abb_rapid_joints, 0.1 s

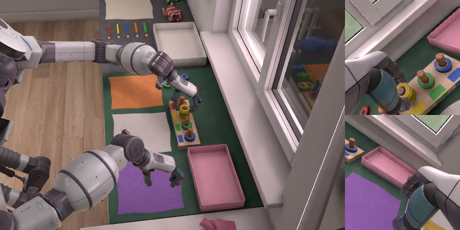R joints 135 70 -97 118 67 -64 48, 731 -312 131, 0 0 -100, 99 11 0, 62, tips 21 17 153, 30 99 154, 6 99 155. L joints 99 36 -54 100 43 -86 43, 856 129 84, 1 2 -100, -99 10 -1, 39, tips 22 -26 153, 30 -85 155, 6 -87 155. Torso joints 285. Base. Camera 675 -1175 1287, 7 72 -69, 100 -6 4
T_ROB_R: MoveAbsJ [135.4,69.7,-97.0,117.7,67.1,-63.6,48.0], vmax, fine, tool0;
T_ROB_R: g_MoveTo 62.3;
T_ROB_R: Set_thumb [21.3,16.5,153.3];
T_ROB_R: Set_index [30.0,99.2,154.4];
T_ROB_R: Set_middle [5.9,99.3,154.6];
T_ROB_L: MoveAbsJ [98.6,36.2,-53.8,100.3,43.1,-85.5,42.8], vmax, fine, tool0;
T_ROB_L: g_MoveTo 39.1;
T_ROB_L: Set_thumb [21.7,-26.5,153.1];
T_ROB_L: Set_index [30.3,-85.4,154.8];
T_ROB_L: Set_middle [5.8,-86.5,154.9];
Set_torso [284.8];
Set_base [0.0,0.0,0.0];

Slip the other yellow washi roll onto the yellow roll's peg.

T_ROB_R: Set_thumb [21.5,16.6,153.3];
T_ROB_R: Set_index [30.0,98.9,154.4];
T_ROB_L: MoveAbsJ [97.7,36.2,-54.0,100.3,42.4,-84.8,42.9], vmax, fine, tool0;
T_ROB_L: g_MoveTo 24.1;
T_ROB_L: Set_thumb [23.6,-41.5,151.1];
T_ROB_L: Set_index [29.4,-75.4,152.8];
T_ROB_L: Set_middle [6.0,-81.4,153.1];
